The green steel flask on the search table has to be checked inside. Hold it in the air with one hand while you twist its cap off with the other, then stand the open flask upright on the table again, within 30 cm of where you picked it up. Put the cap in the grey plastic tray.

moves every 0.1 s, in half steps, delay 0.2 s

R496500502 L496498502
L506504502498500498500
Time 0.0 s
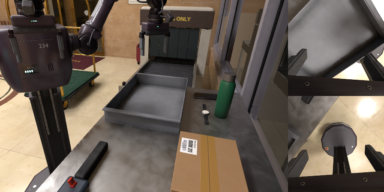C526 R420539399500600500413500450110e344477404 L513548461500600500413500450110e461482517

L520514502492498494500
L540526504486496488500
R498498502 L560538508480494484500
L570544508476494480500
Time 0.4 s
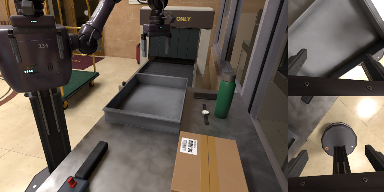C526 R420539398500600500413500450110e344477404 L517550461503600496414500450110e463484519

L574546506474494478500
L572542506472492478500
L570540506472492476500
L566538504474492476500e504558548
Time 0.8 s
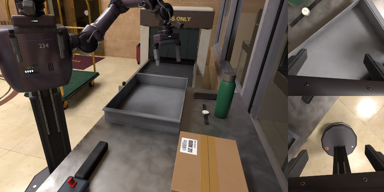C526 R421539399500600500413500450110e344477405 L533560463517596479416503445110e469496532

L564536504474492476500e498550540
L562536506472492476500
L560534506472492476500
L560530508472492476500
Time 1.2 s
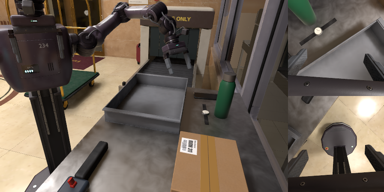C526 R420539399500600500413500450110e344477404 L548569463535585461421505439110e470509543

L560528508472492476500
L556528508474492478500
L554528510474492478500
L554526510472492476500
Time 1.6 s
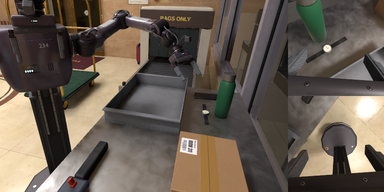C526 R420539399500600500413500450110e344477404 L561576464550569447425504434110e469519549

L552524508472492476500
L548522510474492478500
L544520508474492478500
L534514508480494482500
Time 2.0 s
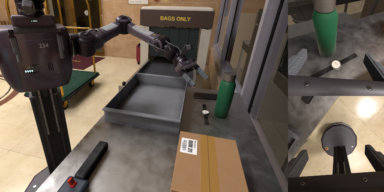C526 R420539399500600500413500450110e344477404 L573583465563548439430502429110e470526551

L522510506486496488500
L510504504492498492500
hold
L498496502
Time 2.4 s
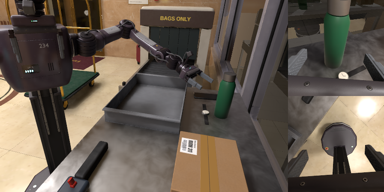C526 R420539399500600500413500450110e344477404 L581586466570532436432500426110e473532550

hold
hold
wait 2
R494498502 L494496502
hold
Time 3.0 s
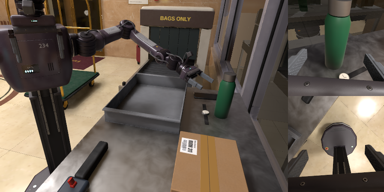C526 R420539399500600500413500450110e344477404 L581586467570531436432500426110e474533550

hold
hold
R496500500
L500498498
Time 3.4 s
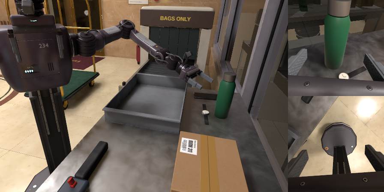C526 R420539399500600500413500450110e344477404 L580586467570531436432500426110e474532550

L508492490
L520486482
L534482470
L544480460
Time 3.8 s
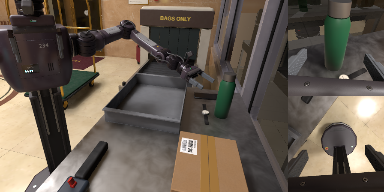C526 R420539399500600500413500450110e344477404 L582585465570531436432500426110e474533549

L548490454
L548500456
L542510460
L534514466
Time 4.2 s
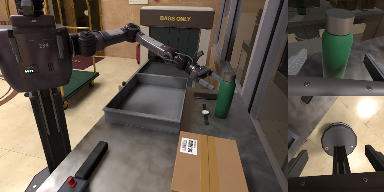C526 R420539399500600500413500450110e344477404 L593583456570531436432500426110e482536543

L524512476
L516508486
L506504494
L498500498
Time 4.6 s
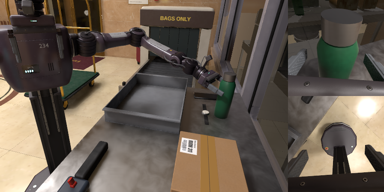C526 R420539399500600500413500450110e343477404 L600586449570531436432500426110e489541534

hold
L496496502500498500460
L496496502500500500460
L498496500500500500460
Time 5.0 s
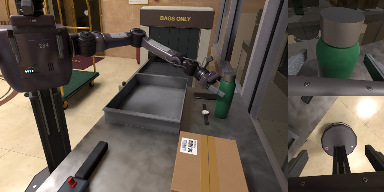C526 R420539399500600500413500450110e343477404 L601587449570531436433500426110e491541533

hold
L496498500500500500460
L496498502500500500460
L496498502500500500460
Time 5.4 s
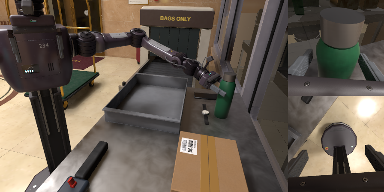C526 R420539399500600500413500450110e343477404 L601587449570531436433500426081e491542533

L498498502500500500490
L496492502500500500490
L494476502500500500490
L488452498500502498500
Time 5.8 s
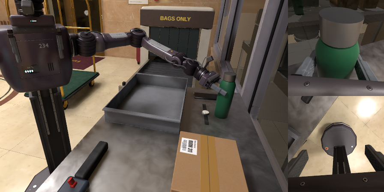C526 R420539399500600500413500450110e343477404 L601587449570531436433500426066e491541533

L468428488498512498500
L446416482498522498500
L428418476498530498500
L416432470500536500500
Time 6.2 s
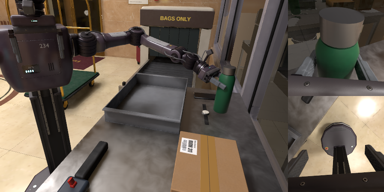C526 R420539399500600500413500450110e343477404 L597577447566531432428500430066e488540536

L408448466500540500500
L404458465500540498500
L400466465498540498500e486498514
L394470465498540500500e488502512
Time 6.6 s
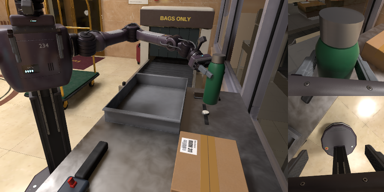C526 R420539399500600500413500450110e343477404 L579564441546531417412500452066e483536542

L388474465500540500500
L384478465500538500500
L382484463500538500500
L382488465500538498500
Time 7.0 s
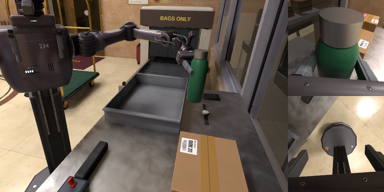C526 R420539399500600500413500450110e344477404 L556558433520531407402500479066e479535546

L382492465498538500500
R498500502500500500464 L382496465498536500500
R502498502 L382498467500534500500
R508496502e512494514 L384498469500534500500
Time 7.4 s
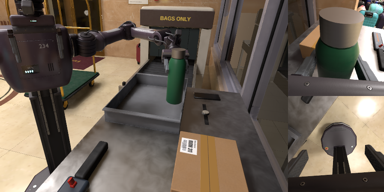C526 R420539399500600500413500450110e344477404 L531557425494531405400500506066e477534547

R514494504e516492522 L384500469500532500500
R520494504e524494526 L384502467500530500500
R528492504e530498534 L384502469500530500500
R534492504e534498538 L386502469498528500500
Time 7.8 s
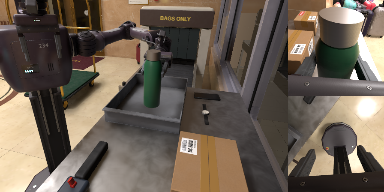C526 R423538399500600500413500450075e346476407 L506557418471531409405500530066e478534547

R538490506 L388504471498526500500
R538488506 L388504471500526500500
R536490506 L388506471500524500500
R532492504 L388504469500522500500
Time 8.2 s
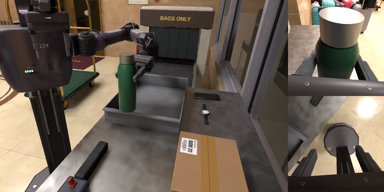C526 R431537400499600500413500450074e353475415 L482559411453531417413500549066e482536543

R526492504 L388504469500520500500
R520492504 L390502471500520500500
R512496504 L394502473500516500500
R506498502 L406500474500510500500
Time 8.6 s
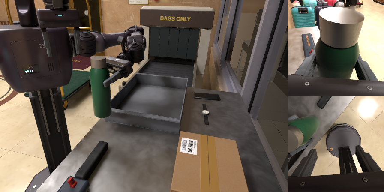C526 R439535400500600500413500450074e361477421 L458560403440531426422500563066e489539535

L428498480500506500500
R498498502 L454496488
L478496496
hold
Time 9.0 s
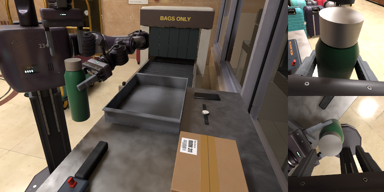C526 R441535400500600500413500450074e364478423 L440561398435531431427500569066e496544524

hold
hold
L496498500
hold
R494500500
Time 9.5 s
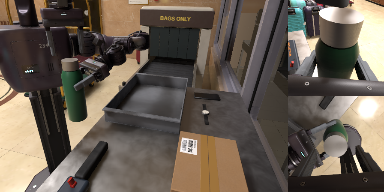C526 R441534401500600500413500450074e364478423 L439561398435531431427500569066e497544522

hold
hold
R496500502
R496508502
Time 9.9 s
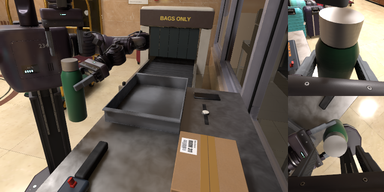C526 R441535400500600500413500450074e364478423 L439561398435531431427500569066e497544522

R496518500
R498528498
R498534500
R496528500
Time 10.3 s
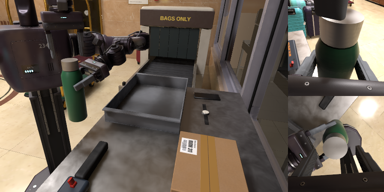C526 R441537400500600500413500450074e364478421 L439561398435531431427500569066e497544522

R496520502
R496510502
hold
hold
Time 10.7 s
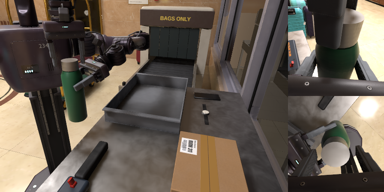C526 R441543400500600500413500450074e363480414 L439561398435531431427500569066e497544522

R496498502500500498460
R496498502500500498460
R496500500500500500460
hold
R496498502
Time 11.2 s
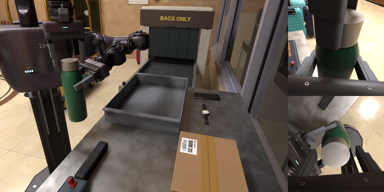C526 R441543400500600500413500450074e363480413 L439561398435531431427500569066e497544522

R496498502500500500460
R494500502500500500460
R494500502500500500490
R496500500500496500490
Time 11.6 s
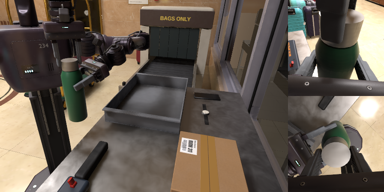C526 R441543400500600500413500450053e363480414 L439561398435531431427500569066e497544522

R496500500500472500490
R496498502500444500500
R494498502500420500500 L496496502498500500490
R494498504500398500500 L496496502498502500490
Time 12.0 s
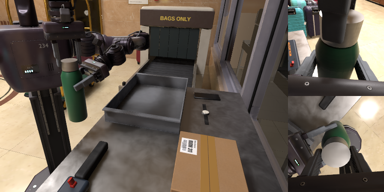C526 R441543400500600500418500443052e363480414 L439561398435531431427500568065e497544522

R494498502500390500500 L496498502500504500490
R496498502500390500500
R496498502500390500500
R496498502500390500500
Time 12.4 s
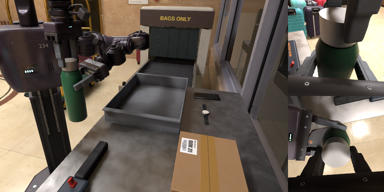C526 R441543400500600500473500404052e360477417 L439561398435531431427500569064e497544522

R496498502500392500500
R496498502500392500500
R496496502500392500500
R496498502500392502500
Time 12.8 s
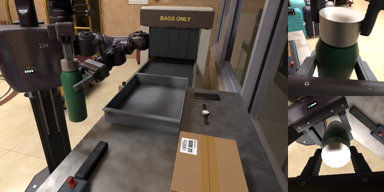C526 R441543400501600500553500415052e357475420 L439561398434531431427500569064e497544522

R496498502500392502500
R496498504500392500500e504502506
R494498502500392500500
R494498502500392500500e506502500
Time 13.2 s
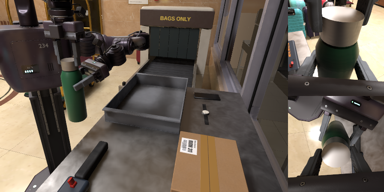C526 R441543400500600500598500481052e355474424 L439561398434531431427500569064e497544522

R494496502500394500500
R496498502500394500500e510502498
R496498502500392502500
R496498502500392502500e508504500
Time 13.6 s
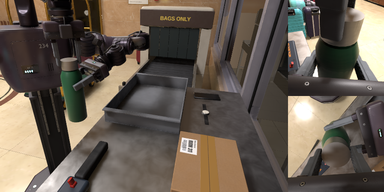C526 R441543400501600500581499558052e355474424 L438561398434531431428500569064e497545522

R494498502500392500500
R494498502500392500500e506502498
R494496502500392500500
R496498502500392500500e508502498
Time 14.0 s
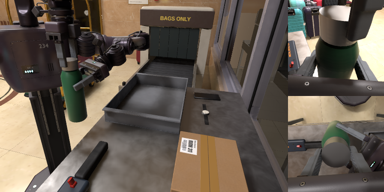C526 R441543400500600500513500599052e355474425 L439561398434531431428500569064e497545522

R496496502500392500500
R496494502500396500500e506502500
R496494500500412500500
R496494500500432500500
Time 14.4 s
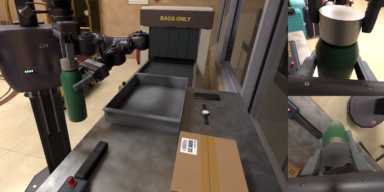C526 R441542400500600500436500577052e355474425 L439561398435531431427500569064e497544522

R496492500500462500500
R496490502500486500500 L496496502
hold
hold
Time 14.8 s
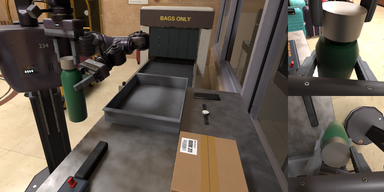C526 R441541400500600500406500535052e354474426 L439561398435531431427500569064e497544522

hold
hold
hold
R498498502
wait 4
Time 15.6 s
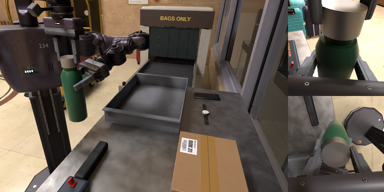C526 R441541400500600500406500534052e355474426 L439561398434531431427500569064e497544522

Re508506488
hold
Re514506484
hold
Re518510486
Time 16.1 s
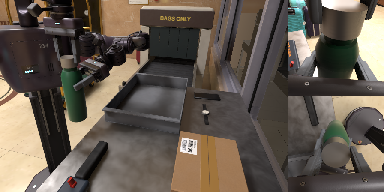C526 R441540400500600500406500534052e355474425 L439561398435531431427500569064e497545522

Re522512486
Re522512486
R496496500
R496486502
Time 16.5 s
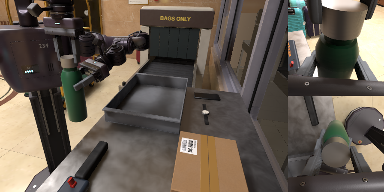C526 R441540400500600500406500534052e357475421 L439561398435531431427500569064e497545522

R494476502
R494472502
R496474502 L502498504
R498478500e516506512 L518498508
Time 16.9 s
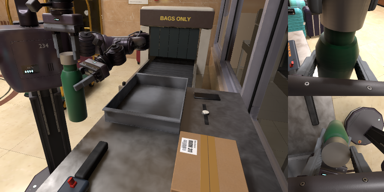C526 R441537400500600500406500534052e359476422 L439561398434531431427500569064e497544522

R498484500 L540498514498498500500
L566496522498494500500
L586494530500488500500
L596492531500484500500e466484550
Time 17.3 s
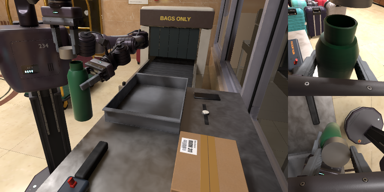C526 R441533400500600500406500534052e360476425 L445561400435531430427500568064e495543525

L600492531500482500500
L602490531500480500500
R496500502 L602492531500478498500
R500506506502504498500 L604490529500478498500
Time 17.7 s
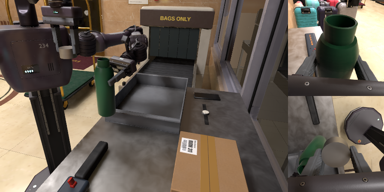C526 R441533401500600500406500534052e360476425 L468559407444531423419500558064e488539537

R506512514504506496500 L604490531500476500500
R514520520506508494500 L604490531500474500500
R520526528506510494500 L604490531498472500500
R526532536508514492500 L606492531498472500500
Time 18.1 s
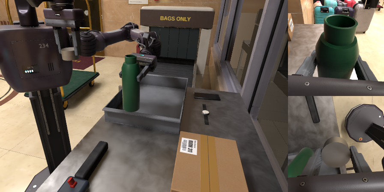C526 R443535402502600502407501537052e360476423 L491558413459531414410500543064e481536544

R532536540510516490500 L606494533500472500500
R534538542512516490500 L606494533500470500500
R534540542512516490500 L604494531500468500500
R534542544512516488500 L606496533500466500500
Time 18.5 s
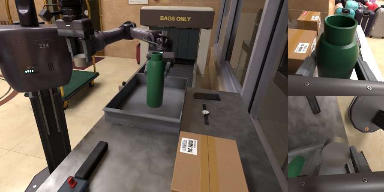C526 R450543410508599508412503547052e362479414 L515557421478531407403500523064e478534547

R534540544512516488500 L606498535500466500500
R532538544512516488500 L606500535500466500500e510510492
R534540544512516490500 L606504535500464500500
R534540542512516490500 L606506533500464500500
